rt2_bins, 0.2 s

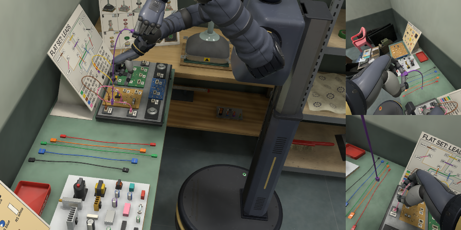R 543 30 965, 0 34 -94, 100 -1 0, 13, tips 15 27 125, 15 66 125, 6 44 74, -10 40 66, -21 39 60. L 477 130 1235, 42 0 -91, -1 -100 0, 2, tips 17 -34 106, 18 -57 108, 6 -45 63, -10 -43 56, -22 -41 51. Base. Camera 308 1279 1899, 1 -76 -65, -99 -8 7

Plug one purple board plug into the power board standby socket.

0 134 152 123 127 127 126 222 128 128 128 128 128 128 128 128 128 128 128 128 128 128 128 128 128 128 128 128 128 255 128 128 128 128 128 128 128 128 128 128 128 128 128 128 128 128 128 128
